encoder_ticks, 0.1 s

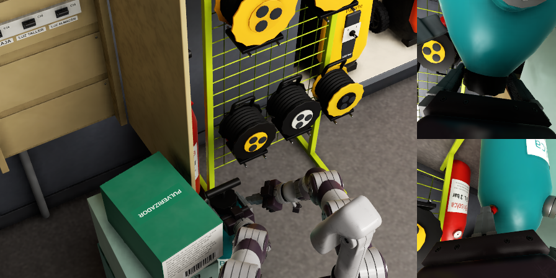R joints 19 92 12 49 -89 -45 22, 616 -216 397, 55 55 -63, -79 58 -18, 0. L joints -42 91 14 51 48 -59 -18, 607 -109 472, 97 -1 -25, 1 100 0, 93. Torso joints 419. Camera -488 491 2363, 56 -28 -78, -47 -88 -2
2265,3100,2180,2605,1040,1540,2300,0,1573,3088,2205,2632,2597,1381,1847,93,419

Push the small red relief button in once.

2297,3067,2172,2634,993,1532,2337,39,1575,3086,2207,2634,2596,1385,1853,84,418
